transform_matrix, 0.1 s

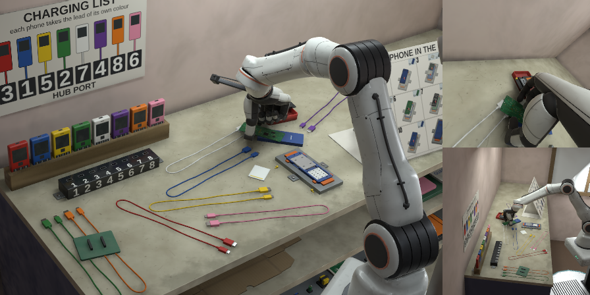R 606 -421 6, 0 -1 -100, 16 -99 1, 28, tips 23 32 154, 23 100 156, 9 62 106, -14 57 94, -30 55 84. Camera -144 1156 1139, 39 -72 -57, -85 -52 8
matrix: 0.987 0.162 0.004 0.606 0.162 -0.987 -0.010 -0.421 0.003 0.011 -1.000 0.006; gripper: 0.028; thumb: 0.023 0.032 0.154; index: 0.023 0.100 0.156; middle: 0.009 0.062 0.106; ring: -0.014 0.057 0.094; little: -0.030 0.055 0.084

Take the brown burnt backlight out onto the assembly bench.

matrix: 0.987 0.162 0.004 0.607 0.162 -0.987 -0.010 -0.422 0.002 0.010 -1.000 0.009; index: 0.023 0.101 0.156
